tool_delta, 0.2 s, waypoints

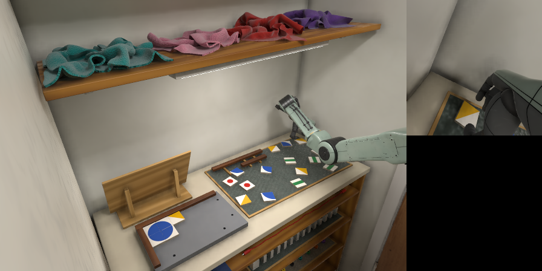R 494 731 1252, 0 100 0, 95 0 31, 34, tips 20 20 134, 21 93 136, 8 52 89, -14 48 79. Camera 769, -3 48 88, 100 6 0

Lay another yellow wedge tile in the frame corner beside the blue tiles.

R500500511500500500501t499499501i500500500m500500500r500500499
